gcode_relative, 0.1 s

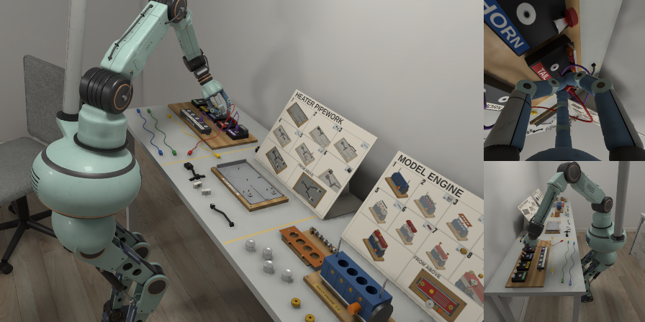R 505 196 74, 37 -51 -78, 51 -59 63, 3, tips 0 -5 143, 10 3 146, -12 3 145. Base. Camera -364 -1293 807, 48 73 -48, 86 -50 9

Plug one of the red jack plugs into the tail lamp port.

G91 G1 X0.0 Y-0.4 Z-2.5 A0.0 B0.0 C0.0 S0.0
